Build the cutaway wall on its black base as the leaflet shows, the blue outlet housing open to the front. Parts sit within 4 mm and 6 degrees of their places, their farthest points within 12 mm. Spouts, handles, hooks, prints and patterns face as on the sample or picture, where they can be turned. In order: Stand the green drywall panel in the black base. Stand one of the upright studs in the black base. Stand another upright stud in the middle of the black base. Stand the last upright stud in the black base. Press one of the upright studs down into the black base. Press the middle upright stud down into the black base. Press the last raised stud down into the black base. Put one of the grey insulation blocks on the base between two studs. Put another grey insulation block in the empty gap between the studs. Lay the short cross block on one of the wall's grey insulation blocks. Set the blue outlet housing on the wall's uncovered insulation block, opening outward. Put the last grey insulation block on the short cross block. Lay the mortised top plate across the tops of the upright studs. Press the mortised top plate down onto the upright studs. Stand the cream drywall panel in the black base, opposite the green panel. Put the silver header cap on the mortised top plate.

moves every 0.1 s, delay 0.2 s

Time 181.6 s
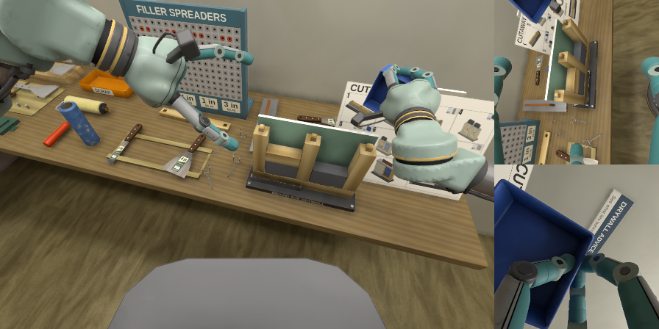C551 R582575368525500597501400500001t500490646i507505645m495504646e627582280 L489567333571567522520511403142t500582647i571459647m429459647e387566310 E500552

hold
hold
hold
hold
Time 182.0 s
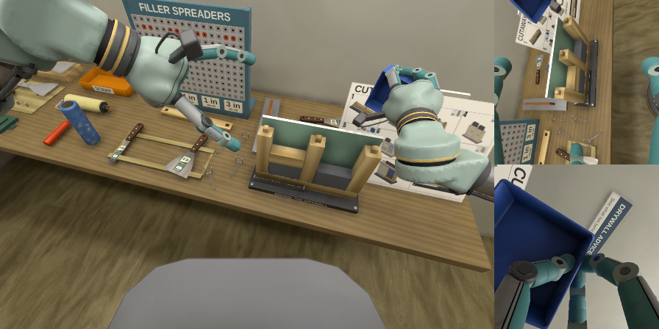C552 R583575367526500597500400500001t500490646i507505645m495504646e631582278 L490567332572567521520510402142t500582647i571459647m429459647e391565309 E500551

hold
hold
hold
hold
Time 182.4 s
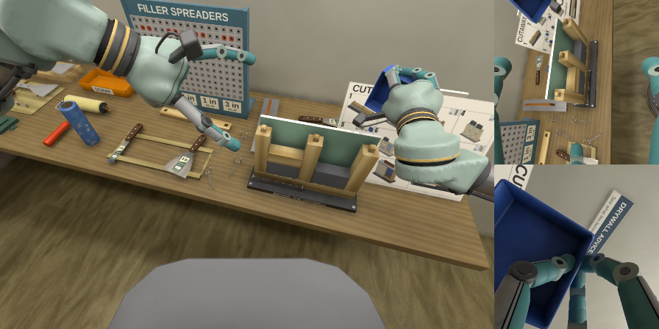C552 R583575368525500597500400500001t500490646i507505645m495504646e630582278 L490567332571567521520510402142t500582647i571459647m429459647e390565309 E500552

hold
R499499498500499500500
R495501497501495500500
R490503496502490500500
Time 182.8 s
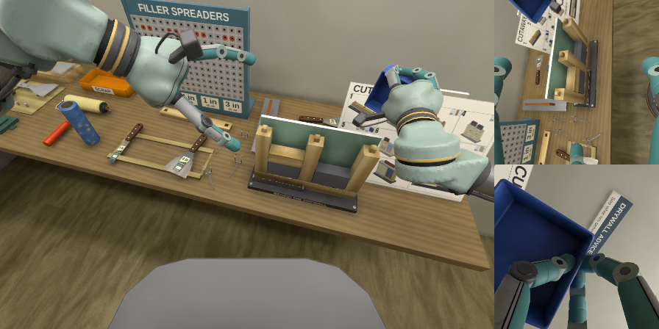C552 R583575368525500597500400500001t500490646i507505645m495504646e630582278 L490567332571567521520510402142t500582647i571459647m429459647e390565309 E500552

R485506494502485500500
R481508492503480500500
R478509489503477500500
R476508486503475501500
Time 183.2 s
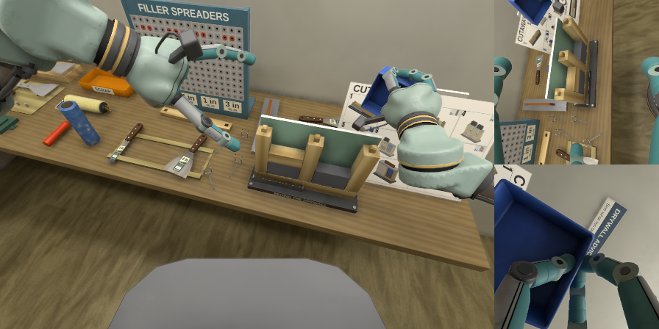C552 R581576367518499598500400499001t500490646i507505645m495504646e632581275 L490567332571567521520510402142t500582647i571459647m429459647e390565309 E500551

R474508483502475501500
R473508480501474501500
R471508476501474501500
R470508473501474501500
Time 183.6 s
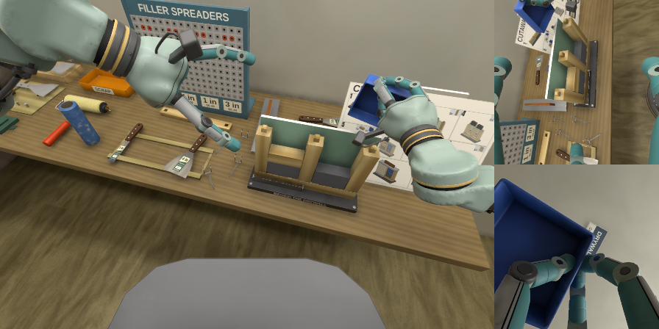C552 R573579364493496600502400496001t500490646i507505645m495504646e636577268 L490567332571567521520510402142t500582647i571459647m429459647e390565309 E500552

R469511469499474502500
R470516467498476503500
R472528465495480504500e503501487
R475542466493485503500e500508492
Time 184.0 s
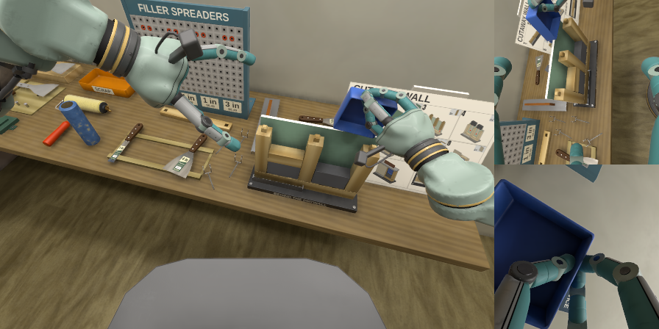C552 R563582357467495594505400496001t500490646i507505645m495504646e639574260 L490567332571567521520510402142t500582647i571459647m429459647e390565309 E500552

R482554470494494500500e496518497
R490560476497503497500
R498558485500510495500
R503552492503514494500
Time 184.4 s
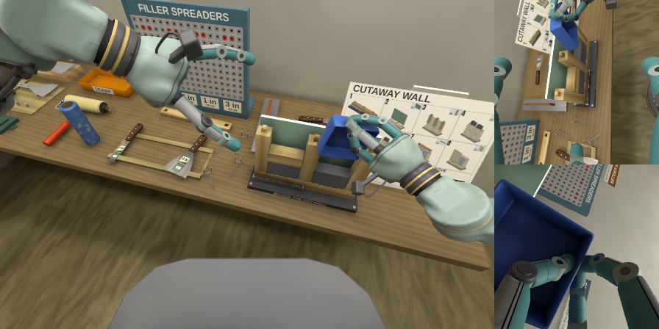C552 R555593347451499587508400503001t500490646i507505645m495504646e640576256 L490567332571567521520510402142t500582647i571459647m429459647e390565309 E500552

R506541497503515494500m510494494
R507531499503514495500
R505520501502510497500m510493493
R503512502501506498500
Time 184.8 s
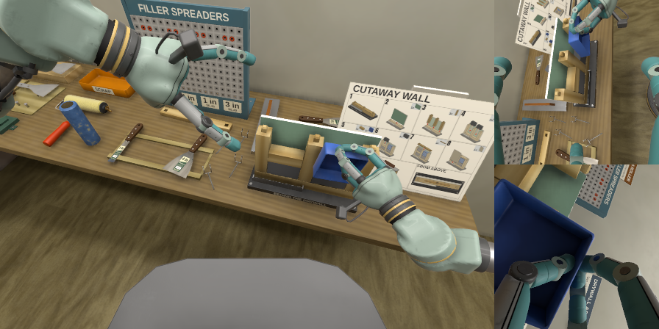C552 R556611343461500592503400501001t500490646i507505645m495504646e636587257 L490567332571567521520510402142t500582647i571459647m429459647e390565309 E500552

R501507503
R499504503
R499503502500501500500
hold
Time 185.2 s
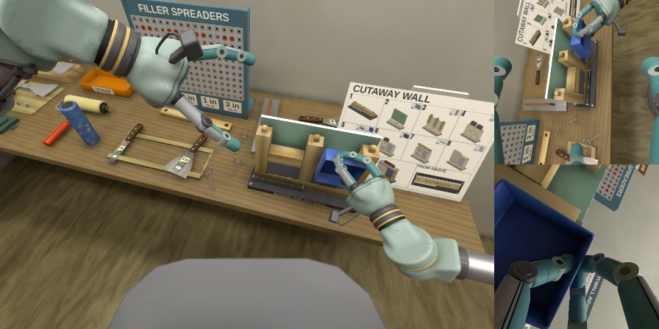C552 R557616344469499595500400499001t500490646i507505645m495504646e634593257 L490567332571567521520510402142t500582647i571459647m429459647e390565309 E500552

hold
hold
hold
R499498503498494497500
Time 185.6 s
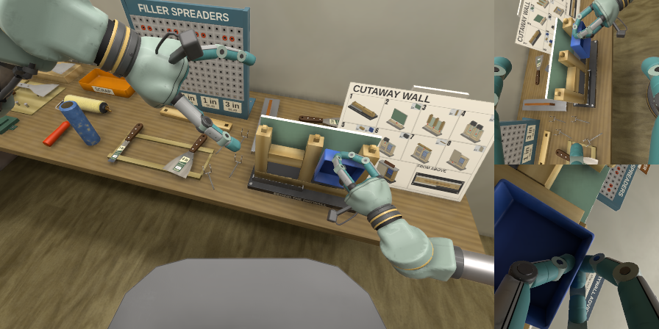C552 R557617345470500595500400500001t500490646i507505645m495504646e633594258 L490567332571567521520510402142t500582647i571459647m429459647e390565309 E500552

R499498507497489495500
R501498510497489495500e508478506
R501499509498492497500
R503499506
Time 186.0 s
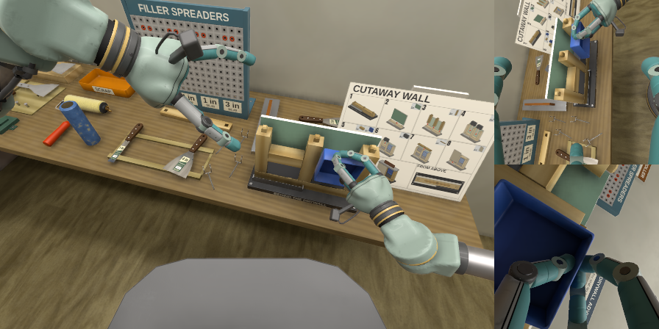C552 R557617346464502593497400501001t500490646i507505645m495504646e634592258 L490567332571567521520510402142t500582647i571459647m429459647e390565309 E500552

R503499503
R503499501
hold
R501499501500502500500
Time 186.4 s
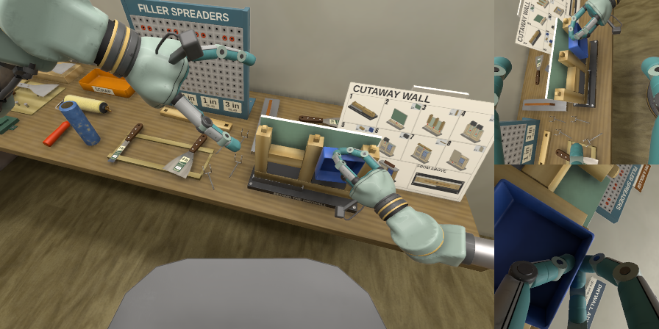C552 R558618348460504591495400503001t500490646i507505645m495504646e636588259 L490567332571567521520510402142t500582647i571459647m429459647e390565309 E500551

R500499503500505500500
R500500505500507500500
R500500507500507500500
R501501508500507500500
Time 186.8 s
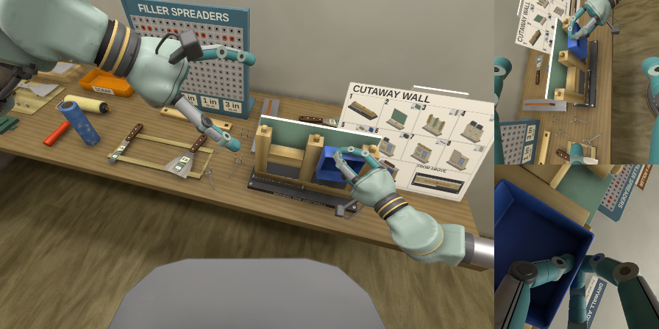C552 R558618349462504592496400503001t500490646i507505645m495504646e635588259 L490567332571567521520510402142t500582647i571459647m429459647e390565309 E500552

R501502508
R500501506500504500500
hold
hold
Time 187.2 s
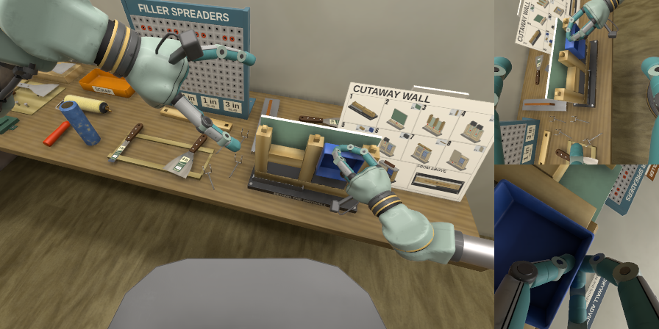C552 R559619352468504595496400503001t500490646i507505645m495504646e634591261 L490567332571567521520510402142t500582647i571459647m429459647e390565309 E500552

hold
hold
R500500503
R502501507
